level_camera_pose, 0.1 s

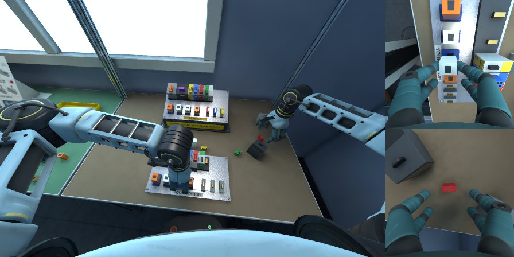R 362 502 369, -1 100 0, -15 0 99, 68, tips 18 -42 131, 19 42 131, -19 42 131, -19 -41 131. L -36 461 145, 0 100 0, 11 0 99, 21, tips 19 16 131, 19 -21 132, -19 -30 131, -19 30 131. Base. Camera 552, 0 78 62, 100 0 0
R590626342499600500485500599068t500500500i500500500m500500500r500500500 L491615286500600500511500599021t500500500i500500500m500500500r500500500 B500500500

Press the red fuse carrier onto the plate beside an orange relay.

R590626342499600500485500599056t500511500i500489500m500489500r500510500 L491615287500600498511502599006t500475489i500541475
